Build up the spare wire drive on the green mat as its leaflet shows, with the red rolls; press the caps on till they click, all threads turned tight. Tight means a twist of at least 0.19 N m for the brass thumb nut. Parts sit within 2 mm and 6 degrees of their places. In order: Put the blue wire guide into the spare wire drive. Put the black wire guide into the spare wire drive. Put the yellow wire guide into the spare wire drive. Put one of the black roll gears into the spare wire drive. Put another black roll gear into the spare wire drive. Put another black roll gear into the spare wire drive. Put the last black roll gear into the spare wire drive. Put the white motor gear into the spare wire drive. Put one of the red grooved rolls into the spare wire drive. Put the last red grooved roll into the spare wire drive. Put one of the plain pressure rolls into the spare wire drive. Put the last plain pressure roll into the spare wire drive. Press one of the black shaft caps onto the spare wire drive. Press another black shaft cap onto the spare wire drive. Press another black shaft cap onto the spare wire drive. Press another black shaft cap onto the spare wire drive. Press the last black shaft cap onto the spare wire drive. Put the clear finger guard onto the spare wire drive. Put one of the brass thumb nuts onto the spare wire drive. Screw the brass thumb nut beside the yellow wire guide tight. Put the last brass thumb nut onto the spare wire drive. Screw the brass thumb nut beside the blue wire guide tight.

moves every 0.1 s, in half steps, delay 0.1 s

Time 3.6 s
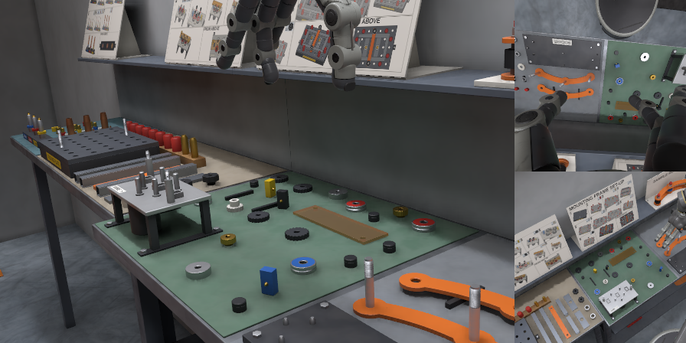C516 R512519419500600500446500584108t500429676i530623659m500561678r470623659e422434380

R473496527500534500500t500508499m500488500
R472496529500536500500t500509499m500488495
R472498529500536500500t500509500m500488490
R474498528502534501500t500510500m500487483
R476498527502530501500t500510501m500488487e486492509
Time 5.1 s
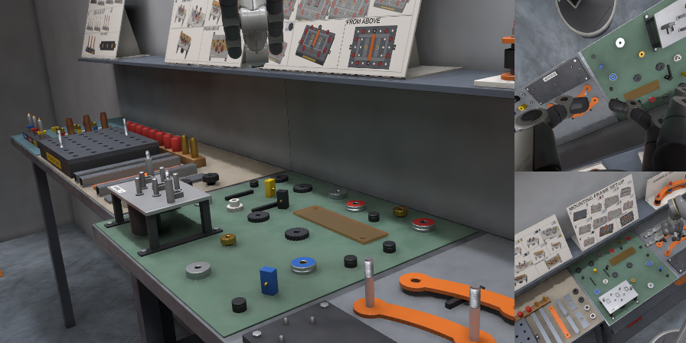C516 R499517432500600500499500600030t500471658i530623659m500524660r470623659e412428390

R500510500t500505499i500499501m500495498r500499501e501510498
R500522500t500500499i500502498m500499500r500502498e501522498
R500530500t500501500m500502501e500534500
R500538500m500503501e500540500
R500548500e502542501
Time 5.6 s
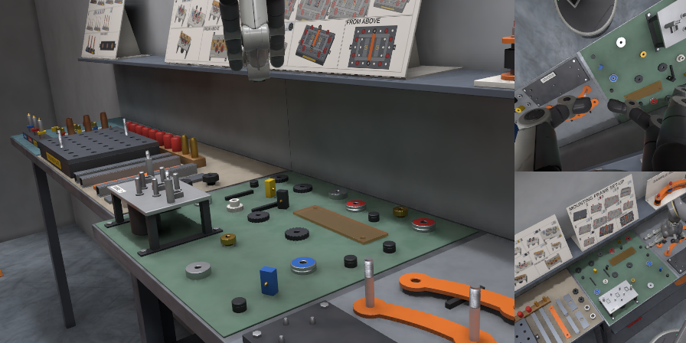C516 R500523432500600500499500600025t500474657i530623659m500522660r470623659e413432389

R500550500i500503497r500503497e503542500
R499548502e501542498
R499542502e500542500
R500540500e499542502
R500540500e499542502
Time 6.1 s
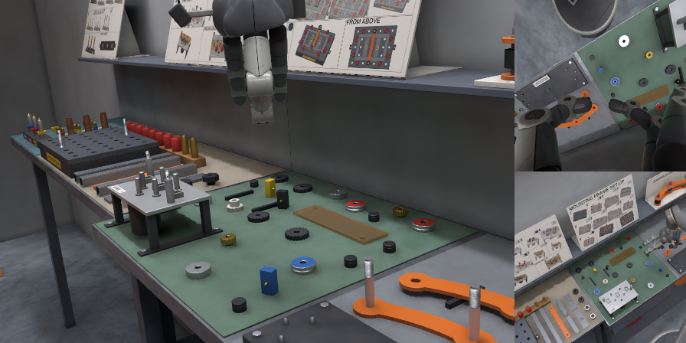C516 R500536432500600500499500600026t500474658i530622659m500524660r470622659e413444389

R500542500e500542500
R499542502e500542500
R498542499e500542500
R498540499e500542500
R500542500e500542500
